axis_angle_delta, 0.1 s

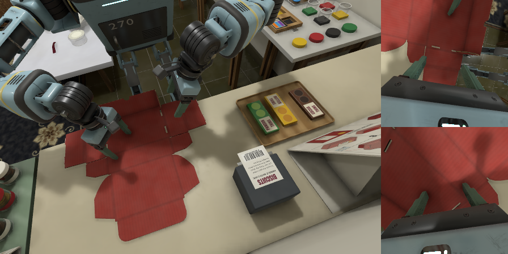R 540 -171 16, 12 17 -98, 81 -58 0, 84. L 513 35 103, -11 -40 -91, -99 5 10, 85. Base. Camera 913 -13 568, -53 11 -84, 33 94 -8

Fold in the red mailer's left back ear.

right position: -0.1 0.0 -1.0; rotation: -0.30 0.52 0.80 0.6; gripper: 8.5
left position: 0.5 0.7 0.1; rotation: -0.75 0.63 0.18 0.7; gripper: 8.5
